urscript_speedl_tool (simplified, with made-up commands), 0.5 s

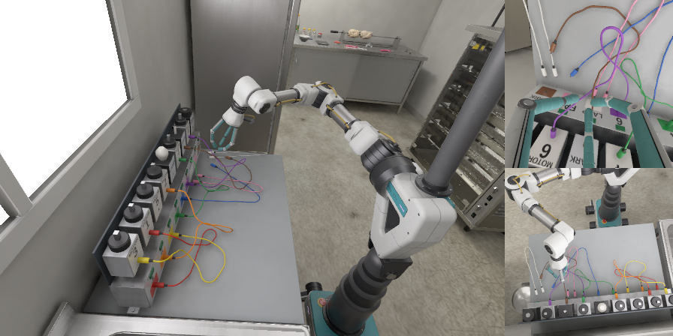R -89 610 916, -36 93 9, -29 -2 -96, 19, tips 0 -26 200, 9 5 200, -10 5 199. Base. Camera 781, 6 61 79, 100 -9 0

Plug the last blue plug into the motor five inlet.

speedl(in_tool([0.026, -0.066, 0.142, 0.08, 0.01, 0.18]), a=5)
rq_move(228)
set_thumb([0.000, 0.000, 0.000])
set_index([0.000, 0.000, 0.000])
set_middle([0.000, 0.000, 0.000])
set_base([0.000, 0.000, 0.000])
